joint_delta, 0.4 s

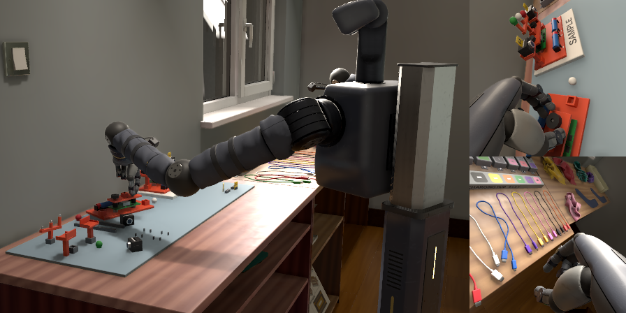R joints 64 66 -45 93 47 -92 49, 572 -498 211, -4 -8 -100, 81 -59 1, 13, tips 15 27 124, 15 66 126, 7 44 74, -10 40 66, -22 39 60. L joints 54 32 -22 59 63 -79 -43, 679 327 74, 1 0 -100, -73 69 -1, 28, tips 22 -26 124, 24 -71 126, 6 -67 125, -10 -41 60, -22 -40 54. Torso joints 608. Base. Camera -815 1218 551, 73 -65 -21, -66 -75 2

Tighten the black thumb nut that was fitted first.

R500500500500500500500499t500500500i500500500m500500500r500500500l500500500 L489525506595431500688502t494502500i500502500m500497501r500500502l500500503 B500500500
